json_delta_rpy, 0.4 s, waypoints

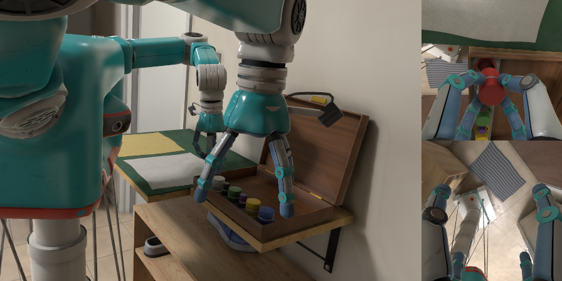R 342 -332 239, -1 -1 -100, -90 -43 1, 126, tips 0 -73 123, 72 0 123, 0 72 123, -72 0 123. L 365 165 107, 9 8 -99, 24 97 10, 28, tips 0 20 123, 21 0 123, 0 -22 123, -21 0 123. Base. Camera 226 -760 427, 14 95 -29, 99 -12 8

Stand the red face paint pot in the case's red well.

{"right": {"position": {"x": 0.1, "y": 0.4, "z": 0.1}}, "left": {"position": {"x": -2.9, "y": -2.2, "z": -24.9}, "rotation": {"roll": -0.2, "pitch": 0.1, "yaw": -0.1}, "grip": 0.11, "thumb": {"thumb_x": 0.0, "thumb_y": -11.3, "thumb_z": -4.7}, "index": {"index_x": -16.3, "index_y": 0.0, "index_z": -6.7}, "middle": {"middle_x": 0.0, "middle_y": 15.3, "middle_z": -6.7}, "ring": {"ring_x": 15.2, "ring_y": 0.0, "ring_z": -6.4}}}
